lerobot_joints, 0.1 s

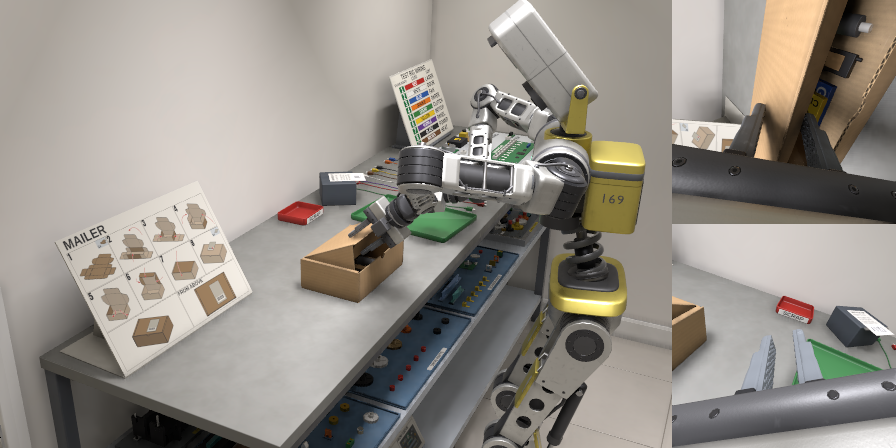R joints 100 48 -146 135 -21 -89 100, 455 -222 983, 98 -4 -20, 6 -88 47, 21. L joints 107 31 -127 121 33 -59 15, 494 90 966, 73 -14 -67, -66 14 -74, 41. Torso joints 438. Base. Camera 69 1688 1699, 27 -88 -38, -96 -29 0
{"right_j1.pos": 99.7, "right_j2.pos": 47.9, "right_j3.pos": -146.4, "right_j4.pos": 135.0, "right_j5.pos": -21.0, "right_j6.pos": -89.3, "right_j7.pos": 100.1, "right_grip.pos": 19, "left_j1.pos": 106.9, "left_j2.pos": 31.2, "left_j3.pos": -126.7, "left_j4.pos": 121.2, "left_j5.pos": 32.5, "left_j6.pos": -59.3, "left_j7.pos": 14.7, "left_grip.pos": 37, "t1.pos": 437.5, "forward.pos": 0.0, "left.pos": 0.0, "turn_left.pos": 0.0}

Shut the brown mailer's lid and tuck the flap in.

{"right_j1.pos": 105.8, "right_j2.pos": 65.7, "right_j3.pos": -147.4, "right_j4.pos": 131.6, "right_j5.pos": -27.3, "right_j6.pos": -65.9, "right_j7.pos": 84.1, "right_grip.pos": 22, "left_j1.pos": 105.3, "left_j2.pos": 31.6, "left_j3.pos": -127.3, "left_j4.pos": 122.1, "left_j5.pos": 29.7, "left_j6.pos": -60.0, "left_j7.pos": 16.5, "left_grip.pos": 36, "t1.pos": 438.9, "forward.pos": 0.0, "left.pos": 0.0, "turn_left.pos": 0.0}
